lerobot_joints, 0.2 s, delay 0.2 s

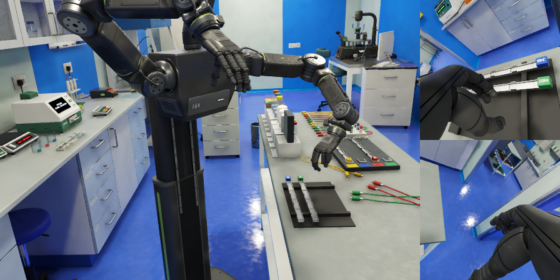R joints -14 134 29 106 110 -56 40, 507 -273 483, 0 0 -100, 100 0 0, 81, tips 13 -10 103, 18 89 104, 3 90 105, -11 90 102, -24 88 86. L joints 79 62 -107 96 124 -54 -86, 430 243 99, -1 -1 -100, 18 98 -1, 29, tips 12 -19 104, 20 -60 105, 5 -60 105, -8 -34 56, -18 -33 50. Torso joints 869. Base. Camera 1050 -807 614, -72 62 -32, 67 74 -6
{"right_j1.pos": -13.9, "right_j2.pos": 133.6, "right_j3.pos": 29.2, "right_j4.pos": 106.4, "right_j5.pos": 110.3, "right_j6.pos": -56.0, "right_j7.pos": 39.7, "right_grip.pos": 100, "right_thumb_x.pos": 12.5, "right_thumb_y.pos": -10.4, "right_thumb_z.pos": 103.3, "right_index_x.pos": 17.7, "right_index_y.pos": 89.0, "right_index_z.pos": 104.3, "right_middle_x.pos": 3.3, "right_middle_y.pos": 89.6, "right_middle_z.pos": 105.3, "right_ring_x.pos": -10.5, "right_ring_y.pos": 89.9, "right_ring_z.pos": 102.2, "right_little_x.pos": -23.7, "right_little_y.pos": 87.8, "right_little_z.pos": 85.8, "left_j1.pos": 78.6, "left_j2.pos": 62.3, "left_j3.pos": -106.7, "left_j4.pos": 96.0, "left_j5.pos": 123.6, "left_j6.pos": -54.1, "left_j7.pos": -86.5, "left_grip.pos": 36, "left_thumb_x.pos": 12.4, "left_thumb_y.pos": -18.6, "left_thumb_z.pos": 104.1, "left_index_x.pos": 19.9, "left_index_y.pos": -60.2, "left_index_z.pos": 105.4, "left_middle_x.pos": 5.3, "left_middle_y.pos": -59.8, "left_middle_z.pos": 105.3, "left_ring_x.pos": -8.0, "left_ring_y.pos": -33.9, "left_ring_z.pos": 55.6, "left_little_x.pos": -17.9, "left_little_y.pos": -33.1, "left_little_z.pos": 50.0, "t1.pos": 869.0, "forward.pos": 0.0, "left.pos": 0.0, "turn_left.pos": 0.0}

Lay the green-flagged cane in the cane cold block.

{"right_j1.pos": -13.9, "right_j2.pos": 133.6, "right_j3.pos": 29.2, "right_j4.pos": 106.5, "right_j5.pos": 110.3, "right_j6.pos": -56.0, "right_j7.pos": 39.6, "right_grip.pos": 100, "right_thumb_x.pos": 12.5, "right_thumb_y.pos": -10.3, "right_thumb_z.pos": 103.3, "right_index_x.pos": 17.8, "right_index_y.pos": 89.0, "right_index_z.pos": 104.3, "right_middle_x.pos": 3.3, "right_middle_y.pos": 89.6, "right_middle_z.pos": 105.3, "right_ring_x.pos": -10.6, "right_ring_y.pos": 89.9, "right_ring_z.pos": 102.2, "right_little_x.pos": -23.7, "right_little_y.pos": 87.8, "right_little_z.pos": 85.8, "left_j1.pos": 78.4, "left_j2.pos": 47.2, "left_j3.pos": -105.0, "left_j4.pos": 89.6, "left_j5.pos": 122.6, "left_j6.pos": -64.2, "left_j7.pos": -95.2, "left_grip.pos": 35, "left_thumb_x.pos": 12.3, "left_thumb_y.pos": -18.4, "left_thumb_z.pos": 104.1, "left_index_x.pos": 19.9, "left_index_y.pos": -60.0, "left_index_z.pos": 105.1, "left_middle_x.pos": 5.3, "left_middle_y.pos": -60.4, "left_middle_z.pos": 104.7, "left_ring_x.pos": -8.0, "left_ring_y.pos": -33.9, "left_ring_z.pos": 55.7, "left_little_x.pos": -17.8, "left_little_y.pos": -33.1, "left_little_z.pos": 50.1, "t1.pos": 869.1, "forward.pos": 0.0, "left.pos": 0.0, "turn_left.pos": 0.0}
